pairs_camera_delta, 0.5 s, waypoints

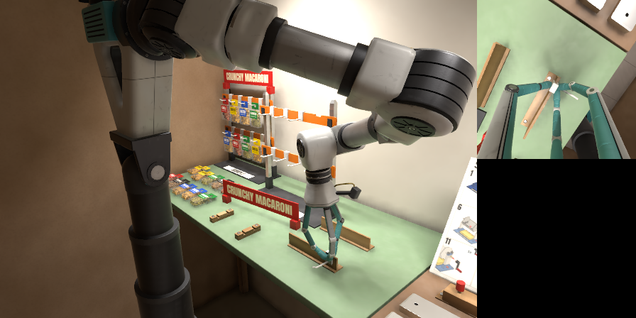R 229 246 885, 17 96 23, -80 27 -54, 8, tips 0 -17 200, 6 4 200, -6 4 200. Base. Camera 572, -6 -95 -32

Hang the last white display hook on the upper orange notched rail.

position x=-3 y=-41 z=-12 rotation rx=-0.1 ry=+0.0 rz=+0.1 grip=-8 thumb thumb_x=+0 thumb_y=+7 thumb_z=-2 index index_x=-2 index_y=-3 index_z=-1 middle middle_x=+2 middle_y=-3 middle_z=-1
